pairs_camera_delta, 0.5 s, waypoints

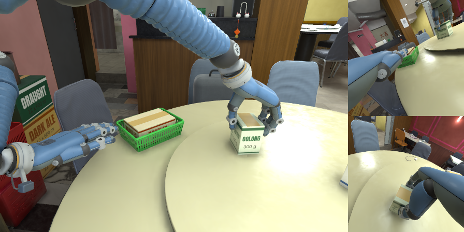R 271 28 806, -3 81 59, 99 -4 10, 75, tips 27 23 198, 37 124 200, 7 124 199, -22 123 194. L -283 183 752, 29 65 70, -38 75 -54, 46, tips 92 -165 119, 47 -229 154, 8 -245 162, -31 -231 155. Camera 515, 0 -90 -44

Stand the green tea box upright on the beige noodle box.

R: position x=-11 y=-46 z=-22 grip=-15 thumb thumb_x=+0 thumb_y=+15 thumb_z=-2 index index_x=+0 index_y=-9 index_z=-1 middle middle_x=+0 middle_y=-5 middle_z=-1 ring ring_x=+0 ring_y=-3 ring_z=-1 | L: position x=-1 y=+0 z=+1 grip=-1 thumb thumb_x=-1 thumb_y=+0 thumb_z=+0 index index_x=+0 index_y=+0 index_z=+1 middle middle_x=+0 middle_y=+0 middle_z=+0 ring ring_x=+0 ring_y=+0 ring_z=+0
